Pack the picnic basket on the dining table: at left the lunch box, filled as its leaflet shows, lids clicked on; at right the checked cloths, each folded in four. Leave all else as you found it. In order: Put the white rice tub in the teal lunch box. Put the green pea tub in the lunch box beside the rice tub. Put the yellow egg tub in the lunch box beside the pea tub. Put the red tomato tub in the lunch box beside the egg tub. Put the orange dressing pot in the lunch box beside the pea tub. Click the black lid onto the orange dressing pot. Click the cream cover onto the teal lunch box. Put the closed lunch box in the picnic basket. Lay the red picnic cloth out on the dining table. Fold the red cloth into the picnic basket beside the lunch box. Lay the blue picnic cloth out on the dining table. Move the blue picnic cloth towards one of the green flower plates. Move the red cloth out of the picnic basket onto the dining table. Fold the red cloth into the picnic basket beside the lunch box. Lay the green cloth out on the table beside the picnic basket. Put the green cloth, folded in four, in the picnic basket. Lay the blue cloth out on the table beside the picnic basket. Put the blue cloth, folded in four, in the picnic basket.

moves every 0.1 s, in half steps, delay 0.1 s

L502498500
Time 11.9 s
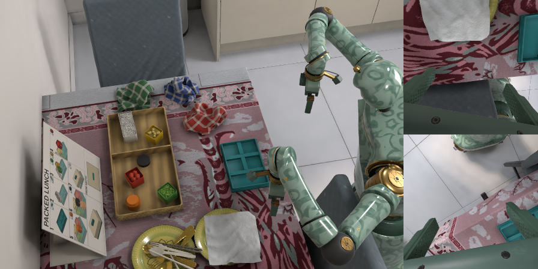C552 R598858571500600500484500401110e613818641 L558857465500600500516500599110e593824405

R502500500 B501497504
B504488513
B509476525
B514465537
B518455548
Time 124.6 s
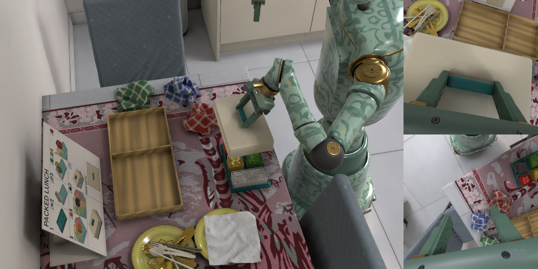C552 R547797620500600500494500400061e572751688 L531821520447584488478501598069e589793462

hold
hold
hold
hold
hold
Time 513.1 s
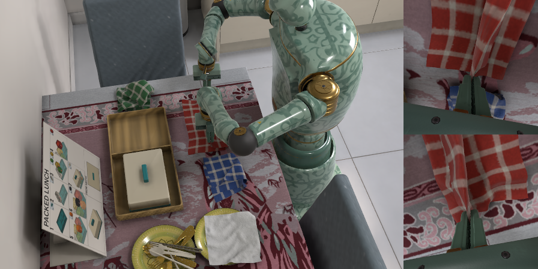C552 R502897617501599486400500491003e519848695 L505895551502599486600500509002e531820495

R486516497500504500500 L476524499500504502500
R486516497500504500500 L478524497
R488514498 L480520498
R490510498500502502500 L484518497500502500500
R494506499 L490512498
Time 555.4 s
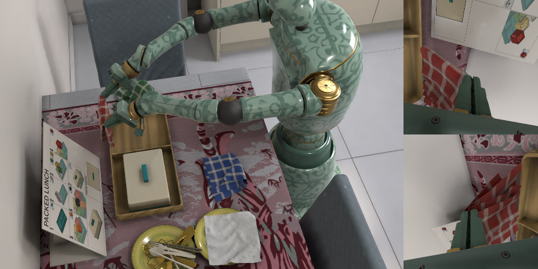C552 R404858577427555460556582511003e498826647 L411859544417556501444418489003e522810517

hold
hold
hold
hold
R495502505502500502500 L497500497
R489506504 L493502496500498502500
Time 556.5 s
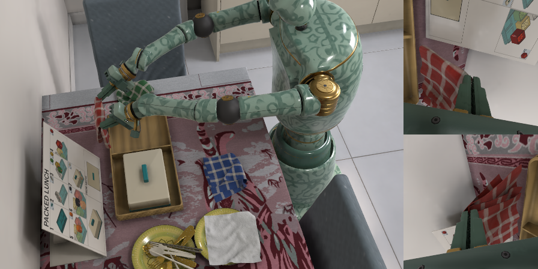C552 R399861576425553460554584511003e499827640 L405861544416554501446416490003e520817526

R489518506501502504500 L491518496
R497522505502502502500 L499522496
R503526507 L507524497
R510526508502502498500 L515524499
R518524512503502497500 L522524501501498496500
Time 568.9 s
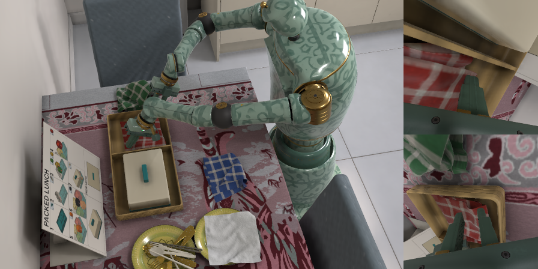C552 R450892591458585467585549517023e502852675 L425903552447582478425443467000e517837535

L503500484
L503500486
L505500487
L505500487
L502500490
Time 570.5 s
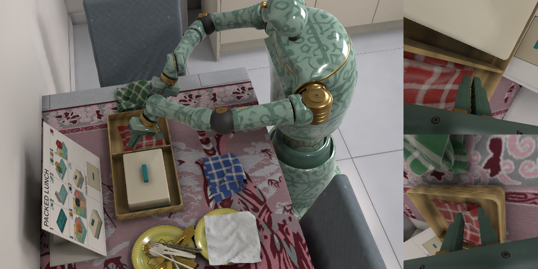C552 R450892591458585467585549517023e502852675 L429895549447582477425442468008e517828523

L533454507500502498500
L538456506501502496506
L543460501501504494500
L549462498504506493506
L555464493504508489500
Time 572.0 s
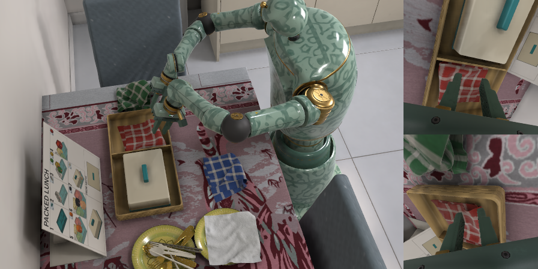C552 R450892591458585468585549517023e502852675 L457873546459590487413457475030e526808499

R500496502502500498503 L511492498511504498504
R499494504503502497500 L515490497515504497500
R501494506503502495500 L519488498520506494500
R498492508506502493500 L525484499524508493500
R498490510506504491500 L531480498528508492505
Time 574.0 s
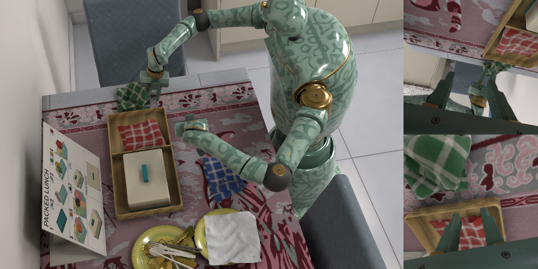C552 R446887599484598489597518515032e495840665 L487854544484560578402500480054e560828464

R492508509506502489503 L540482506533500507500
R492506509506502491500 L540480506533500507500
R492506509506502491500 L542480507533502507504
R492508509508502491500 L542480505533502507500
R490508508508502491500 L540480504533500507500
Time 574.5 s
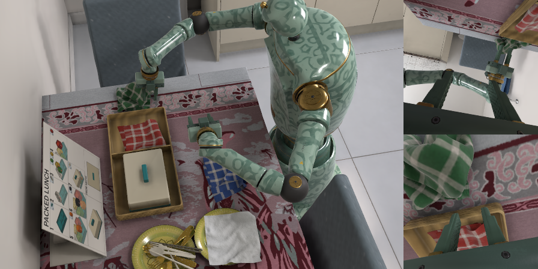C552 R443890602493600495599508514035e494838659 L498849545482533593402500481058e574835459

R492506507506502493500 L534482503529500506500
R494504507504502493500 L528484502523500505500
R497502505503502495500 L522488503518502504500
R498502502 L516492501514502503500
R500500502502500500500
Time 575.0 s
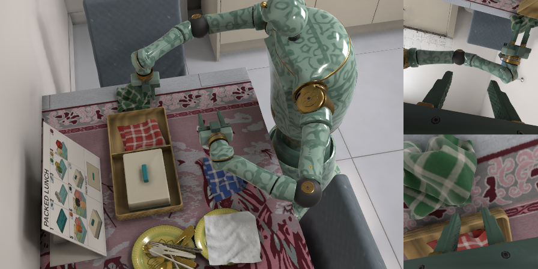C552 R442891603500600499599500513035e494837654 L505845545481511597402500480058e581838458

L504498501
R500498502
hold
hold
hold
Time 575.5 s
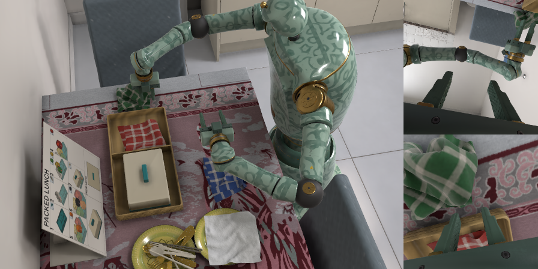C552 R441891603499600500599501513035e494837654 L506844545481509598402500481058e581838458

hold
L502498502
hold
L502498500
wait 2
R496506499500500498505 L502500500
R490514498500500498510
R485522495500500500500
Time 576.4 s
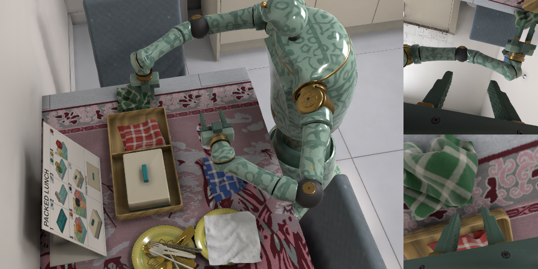C552 R441892603500600500599500513045e494838652 L506844546481509598402500481058e581838458

R481528494
R482528496
R488526498
R494522499
R498520500
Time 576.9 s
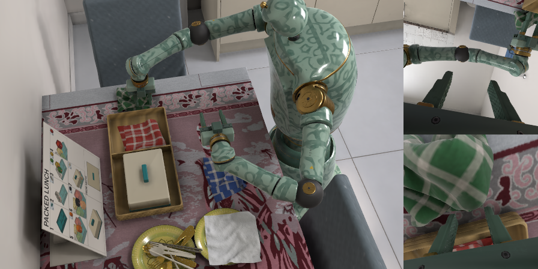C552 R437900602501600500599499513045e495840644 L506844546481509598402500481058e581838458

R500518500
R502516500
R502512502
R500512502
R500510500
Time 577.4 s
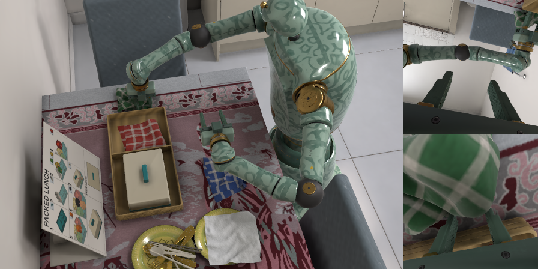C552 R436904603500600500599500513045e496842644 L506844546481509598402500481058e581838458

R502506498
R502504500
R500504500
R500502500
hold
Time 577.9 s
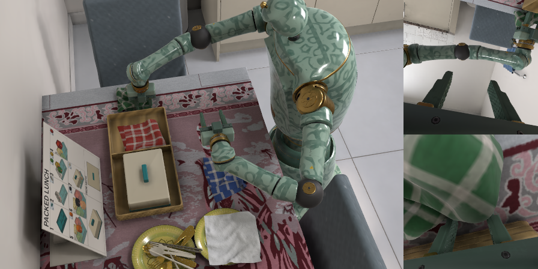C552 R436906602500600500599500513045e496843643 L506844546481509598402500481058e581838458

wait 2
R502500500
R502502500
R500504500
R500506500500500500497
R500506500500500500490
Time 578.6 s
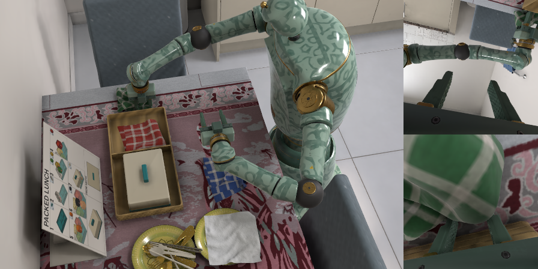C552 R436907602500600500599500513035e496843643 L506844546481509598402500481058e581838458

R502504500500500500490
R502504500500500498509
hold
hold
hold
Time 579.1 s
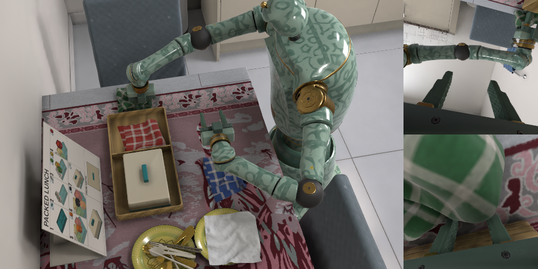C552 R436906602500600501599500513044e496843642 L506844546481509598402500481058e581838458

hold
hold
R502504500498500500494
hold
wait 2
R502504500500500500494
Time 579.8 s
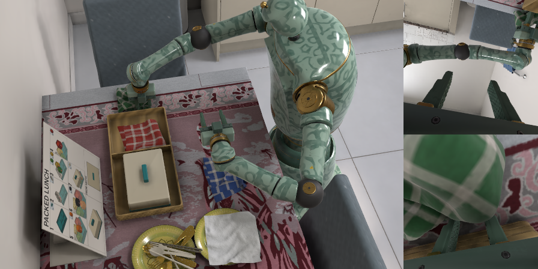C552 R436906602500600500599500513038e496843643 L506844546481509598402500481058e581838458

hold
hold
hold
R502504502500500498494
hold
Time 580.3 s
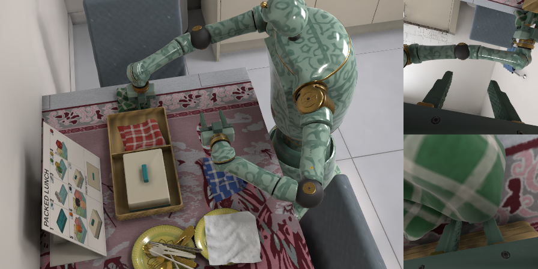C552 R436906602500600500599500513027e496843643 L506844546481509598402500481058e581838458

hold
hold
R502504500500500500494
hold
hold
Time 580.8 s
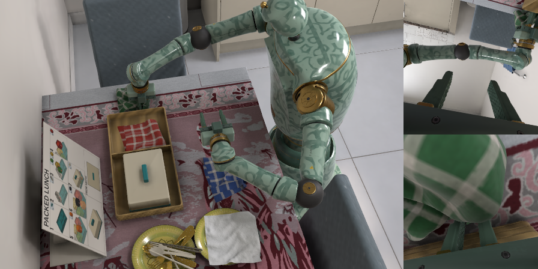C552 R436906602500600500599500513021e496843643 L506844546481509598402500481058e581838458

hold
R502504500500500500495
hold
hold
hold
R502504500500500498494
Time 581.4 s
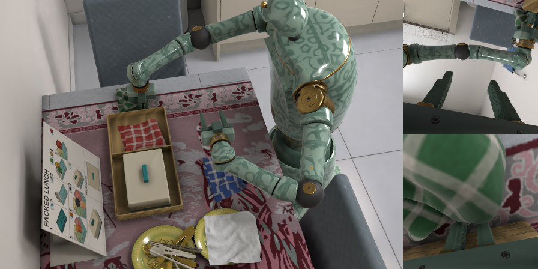C552 R436906602500600500599500513016e496843643 L506844546481509598402500481058e581838458

hold
hold
hold
R500504500500500500497
R500504500500500500497
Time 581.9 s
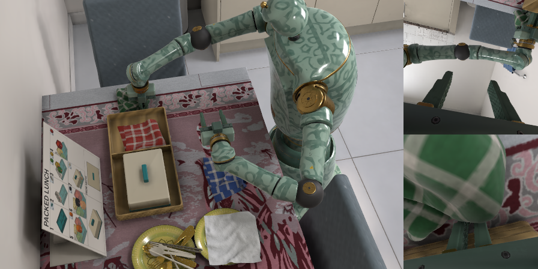C552 R436906602500600500599499513007e496843642 L506844546481509598402500481058e581838458

hold
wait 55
R504498501
R506496501
R510492500498500502495
R512486501
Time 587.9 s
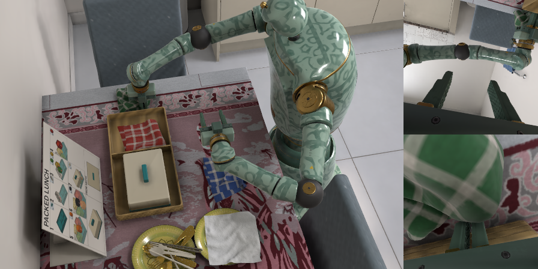C552 R437906602500600500599500513005e496843645 L506844546481509598402500481058e581838458

R514482501
R516480499
R520476502
R522470505
R524468503
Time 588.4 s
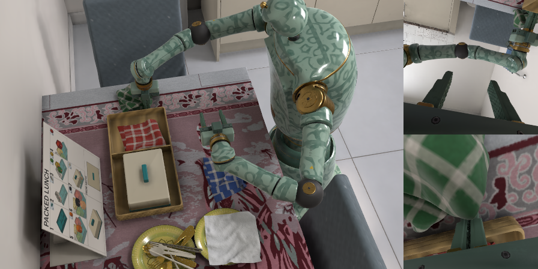C552 R441901603499600499599501513003e495842653 L506844546481509598402500481058e582838458

R524466503
R524466503
R524466503
R520472502
R514480501
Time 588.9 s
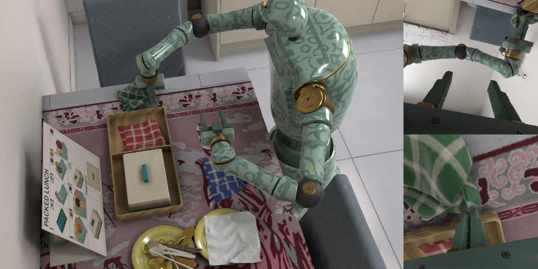C552 R447892603499600499599501513003e495839659 L506844546481509598402500481058e581838458

R508490502
hold
hold
hold
R502498500 L502496500
R502484500e502486498 L504486501e503508505
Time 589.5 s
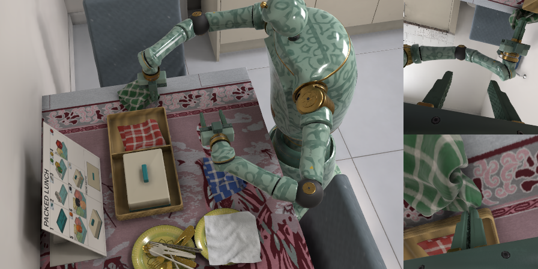C552 R449890603500600499599500513003e495839660 L506844546481509598402500481058e582838458

R502466500e509470494 L504470501e508512512
R502454500500500502500e515460489 L503458503e506508518
R502456500e517460485 L502456502e504504521
R500468500e515468485 L500468500e502506521
R500488500500500498500e509488488 L498486500e500518518
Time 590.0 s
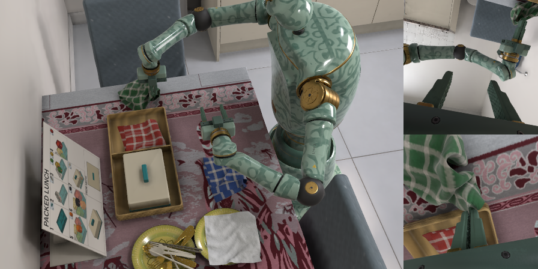C552 R449881603499600499599501512003e498829657 L507835546481509598402500481058e583840463

L498498500e498520512
hold
R500498500
hold
R502498500
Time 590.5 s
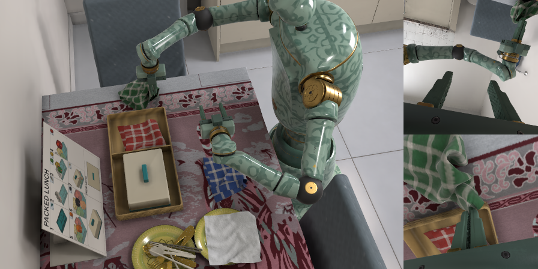C552 R449880603500600499599500512003e498829656 L506835546481509598402500480058e583842464

hold
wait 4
R503492503500496502500
R505484505500494502500
R507476508500490502500
R510470510500486502500
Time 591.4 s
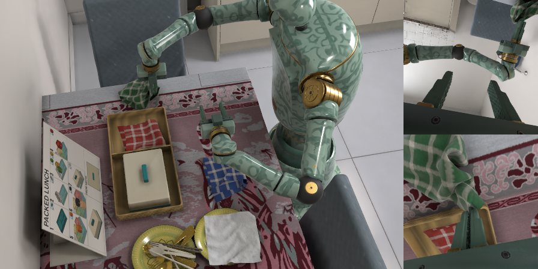C552 R449878604499600499599501515003e498828659 L506834546481508598402500480058e583842464

R514462513498482502500
R515456515497480503500
R517448516497476503500
R519444518497472503500
R519442518497468505500
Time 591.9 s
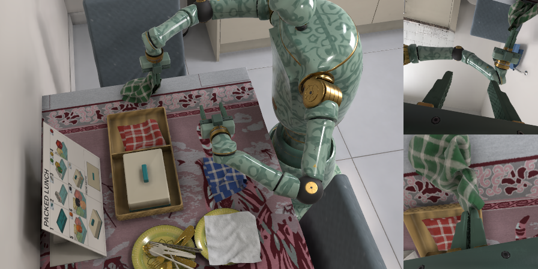C552 R453867608496600497594505534002e499824667 L506834546481508598402500480058e583842464

R521446517497468505500
R520450512497468505500
R520450510497466505500
R521454508499466504500
R519458506499466504500
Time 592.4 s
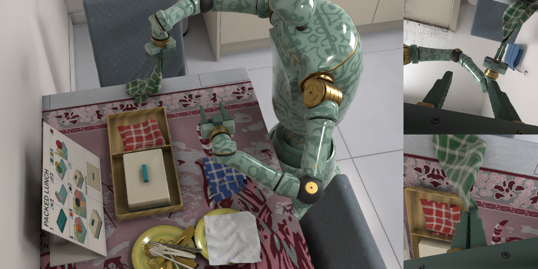C552 R458853611492599492579511560003e500819674 L506834546481508598402500480058e583842464

R519460506499464506500
R519460506499464506500
R520460504499464506500
R520462504499464506500
R520464504499464506500
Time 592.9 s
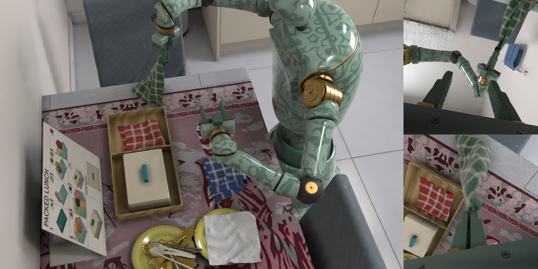C552 R463843612490599488555515582003e501816678 L506834546481508598402500480058e583842464

R520462504499464506500
R520462504499466506500
R520462502499466506500
R520464502498464508500
R520464500500464508500
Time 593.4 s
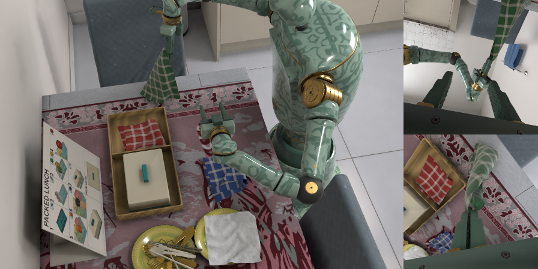C552 R468833613489598484524519595003e501812680 L506834546481508598402500480058e583842464

R521466498500464508500
R521466496500464508500e502480502
R521468496500464508500e504476509
R521468496500466508500e503474505
R521470496500466508500e503482505
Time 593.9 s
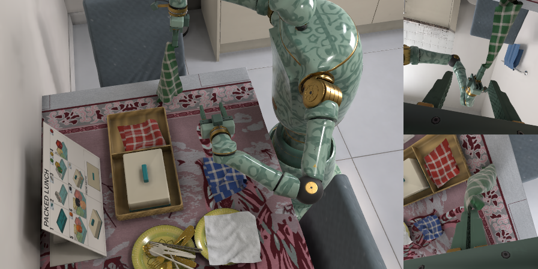C552 R473824612488597480490518598003e502807682 L506834546481508598402500480058e583842464

R520470494500466508500
R520468494500464508500
R520468494500464508500e503478503
R522470494500464508500e503478503
R522470494500466508500e503480503
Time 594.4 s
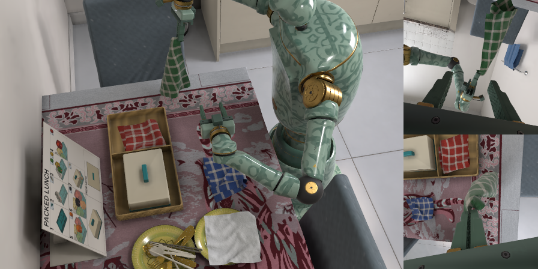C552 R478816611487596477458516589003e503802682 L506834546481508598402500480058e583842464

R522470492500466508500e504478501
R522470492500466508500e504480501
R522470494500464510500e504482501
R520472494500464510500e504482501
R518474494500464508500e503482497
